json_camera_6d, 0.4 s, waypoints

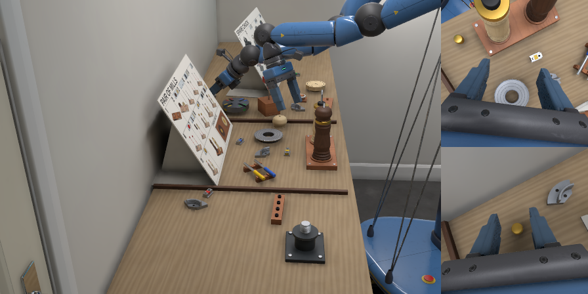R -29 -209 2060, -61 51 61, 44 -42 79, 46. L 218 -140 1721, 34 93 12, -70 34 -63, 73. Base. Camera 1614, -4 -89 -45
{"right": {"position": [-0.029, -0.209, 2.060], "rotation": [-0.660, -0.751, -0.026, 0.444, -0.418, 0.792], "gripper": 0.046}, "left": {"position": [0.218, -0.140, 1.721], "rotation": [0.625, -0.132, -0.769, -0.701, 0.337, -0.628], "gripper": 0.073}, "base": [0.000, 0.000, 0.000]}

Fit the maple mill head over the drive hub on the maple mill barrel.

{"right": {"position": [-0.028, -0.209, 2.058], "rotation": [-0.657, -0.753, -0.025, 0.446, -0.416, 0.792], "gripper": 0.046}, "left": {"position": [0.227, -0.143, 1.760], "rotation": [0.909, -0.319, -0.268, -0.106, 0.445, -0.889], "gripper": 0.073}, "base": [0.000, 0.000, 0.000]}
